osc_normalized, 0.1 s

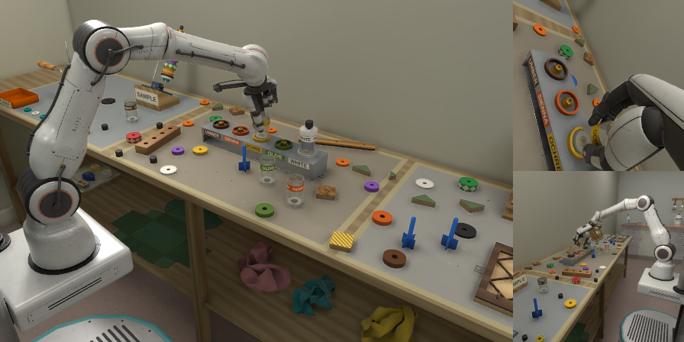R 755 -19 926, 21 -9 -97, 68 73 8, 34, tips 22 38 176, 34 90 177, 8 99 178, -15 61 79, -31 59 72. Base. Camera -230 -932 1518, 63 59 -50, 69 -73 1

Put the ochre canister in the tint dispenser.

[0.000, 0.000, 0.000, 0.000, 0.000, 0.000, 0.49, 0.000, 0.000, 0.000, 0.000, 0.014, 0.001, 0.000, 0.013, 0.001, 0.000, 0.000, 0.000, 0.000, 0.000, 0.000, 0.000, 0.000, 0.000]
